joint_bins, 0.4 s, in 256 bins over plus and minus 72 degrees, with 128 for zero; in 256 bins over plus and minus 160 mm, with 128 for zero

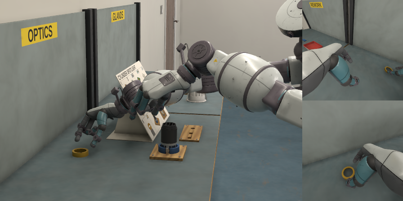R joints 118 -5 -86 67 35 -69 119, 915 348 53, 27 53 -81, 89 -46 -1, 48, tips 21 11 153, 21 104 155, 8 55 93. L joints 147 99 -92 128 62 -75 98, 624 532 225, 46 -29 -84, -54 -84 0, 42, tips 21 -15 153, 21 -100 155, 9 -54 93. Torso joints 278. Base. Camera 148 1928 600, 30 -93 -22, -95 -31 1

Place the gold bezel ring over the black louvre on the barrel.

126 125 128 123 127 130 127 104 128 128 128 128 128 128 128 128 128 128 128 128 128 128 128 128 89 128 128 128 128 128 128 128 128 128 128 128 128 128
